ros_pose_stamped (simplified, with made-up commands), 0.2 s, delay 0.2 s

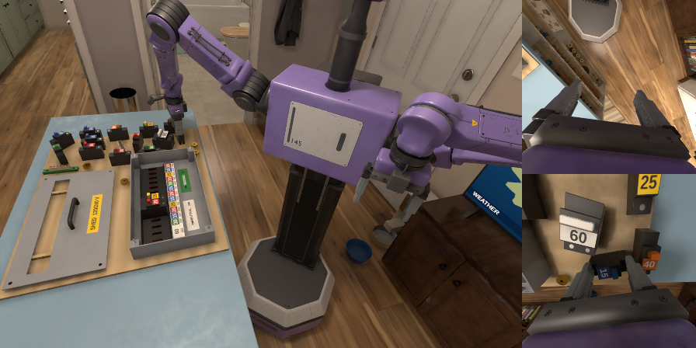R 15 -610 890, 0 0 -100, -61 -79 0, 58. L 300 198 1134, 0 0 -100, 0 100 0, 94. Base. Camera 806 108 1562, -70 -28 -66, -44 89 9
right_pose: {position: {x: 0.0149, y: -0.6100, z: 0.8900}, orientation: {x: -0.946, y: 0.324, z: 0.000, w: 0.001}}
right_gripper: {position: 0.0583}
left_pose: {position: {x: 0.3002, y: 0.1978, z: 1.1344}, orientation: {x: -0.001, y: 1.000, z: -0.001, w: 0.000}}
left_gripper: {position: 0.0940}
base: {forward: 0.0000, left: 0.0000, turn_left: 0.000}

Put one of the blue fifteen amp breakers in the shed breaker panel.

right_pose: {position: {x: 0.0153, y: -0.6095, z: 0.8904}, orientation: {x: -0.946, y: 0.324, z: 0.000, w: 0.001}}
right_gripper: {position: 0.0291}
left_pose: {position: {x: 0.3003, y: 0.1972, z: 1.1345}, orientation: {x: -0.001, y: 1.000, z: -0.001, w: 0.000}}
base: {forward: 0.0002, left: 0.0000, turn_left: 0.000}
